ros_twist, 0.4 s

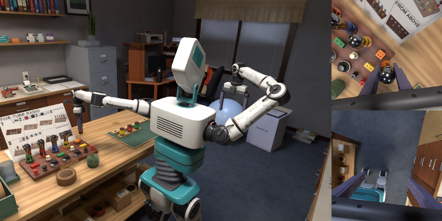R 338 -150 407, 0 0 -100, 0 -100 0, 128. L -145 751 143, 0 0 -100, 63 78 0, 40. Base. Camera -871 -619 884, 72 58 -37, 64 -76 5

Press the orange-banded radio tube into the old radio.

right_twist: {linear: {x: 0.000, y: 0.000, z: 0.000}, angular: {x: 0.00, y: 0.00, z: 0.00}}
right_gripper: {position: 0.128}
left_twist: {linear: {x: 0.000, y: 0.000, z: 0.000}, angular: {x: 0.00, y: 0.00, z: 0.00}}
left_gripper: {position: 0.001}
cmd_vel: {linear: {x: -0.088, y: 0.000}, angular: {z: 0.002}}
